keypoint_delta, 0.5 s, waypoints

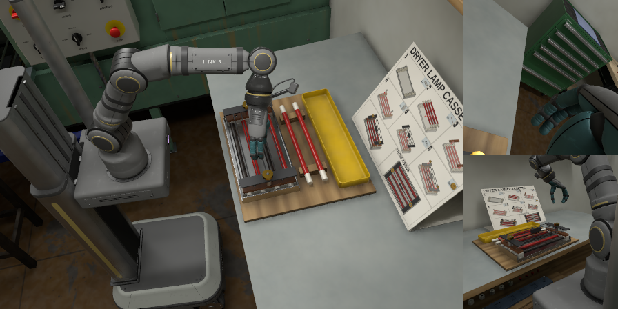R -32 792 647, -1 100 1, -29 0 -96, 36, tips 13 15 105, 20 64 105, 5 64 105. Base. Camera 1009, -11 78 62, 99 13 0

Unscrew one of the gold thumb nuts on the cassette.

R509599507531499485472499513t500499500i500500500m500500500 B500500500
